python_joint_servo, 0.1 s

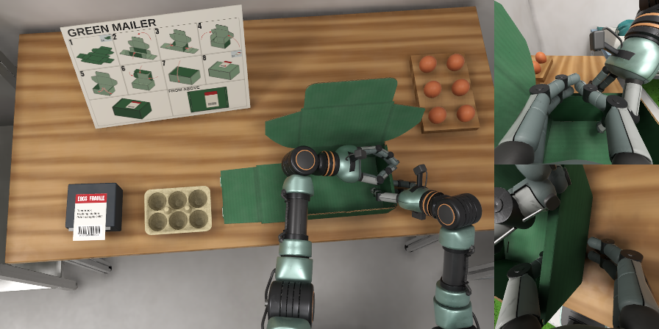R joints 19 -6 105 17 -95 92, 584 -118 35, 44 39 -81, 16 -92 -35, 38, tips 0 -30 146, 12 25 147, -12 25 146. L joints 48 -13 46 65 -84 4, 627 -117 112, -3 -96 -26, -100 4 -4, 0, tips 0 6 144, 12 -3 146, -12 -11 148. Torso joints 620. Base. Camera 296 260 1322, 29 -3 -96, -9 -100 0
right.servo_j([0.324, -0.107, 1.828, 0.292, -1.653, 1.600])
right.gripper.move(0.038)
right.move_thumb(0.000, -0.030, 0.146)
right.move_index(0.012, 0.025, 0.147)
right.move_middle(-0.012, 0.025, 0.146)
left.servo_j([0.830, -0.231, 0.799, 1.138, -1.461, 0.067])
left.gripper.move(0.000)
left.move_thumb(0.000, 0.006, 0.144)
left.move_index(0.012, -0.003, 0.146)
left.move_middle(-0.012, -0.011, 0.148)
torso.move(0.620)
base.move(0.000, 0.000, 0.000)

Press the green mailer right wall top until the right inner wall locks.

right.servo_j([0.338, -0.101, 1.833, 0.298, -1.662, 1.605])
right.gripper.move(0.034)
right.move_thumb(0.000, -0.027, 0.146)
left.servo_j([0.828, -0.226, 0.765, 1.130, -1.460, 0.067])
left.move_thumb(0.000, 0.004, 0.144)
left.move_index(0.012, -0.001, 0.146)
left.move_middle(-0.012, -0.004, 0.145)
torso.move(0.619)
